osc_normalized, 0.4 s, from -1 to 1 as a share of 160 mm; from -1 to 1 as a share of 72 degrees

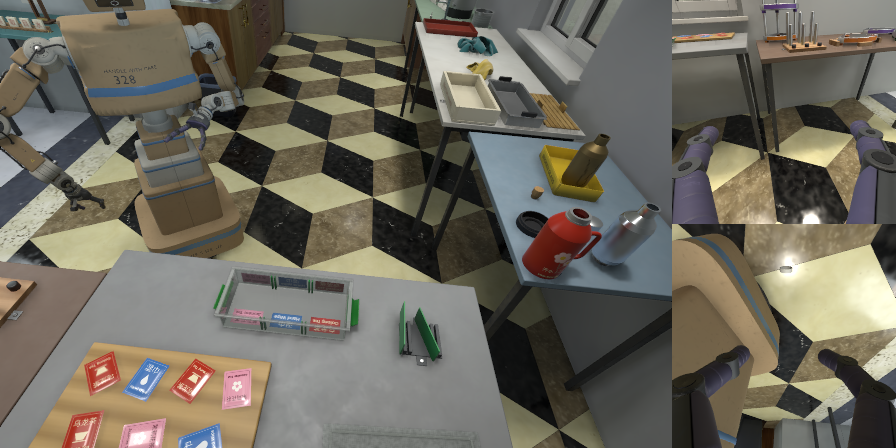R 102 -381 446, -32 13 -94, -38 -93 0, 68, tips 0 -42 146, 0 42 146. L 362 53 813, 66 -70 -26, -73 -68 0, 126, tips 0 74 146, 0 -74 146. Base. Camera 1623 -59 1552, -59 39 -71, 51 86 6

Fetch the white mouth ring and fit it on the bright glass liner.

[-0.003, 0.000, -0.229, 0.000, 0.000, 0.000, -0.07, 0.000, 0.000, 0.000, 0.000, 0.000, 0.000, -0.003, 0.000, -0.237, 0.001, 0.002, 0.000, -1.00, 0.000, 0.000, 0.000, 0.000, 0.000, 0.000, 0.000, 0.000, 0.000]
